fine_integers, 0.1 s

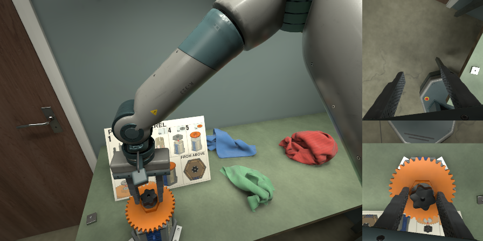R 401 67 201, 0 0 -100, -2 100 0, 54. L 403 540 268, 0 0 -100, 63 -78 0, 70. Base. Camera 143 -4 625, 84 -7 -54, -8 -100 0
40107,6721,20081,356,-31382,43,5402,40270,54008,26754,-29584,-10526,56,6976,0,0,0

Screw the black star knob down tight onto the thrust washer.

40126,6740,20084,10169,-29688,60,5402,40273,54006,26754,-29576,-10524,53,6976,-1,-2,-1
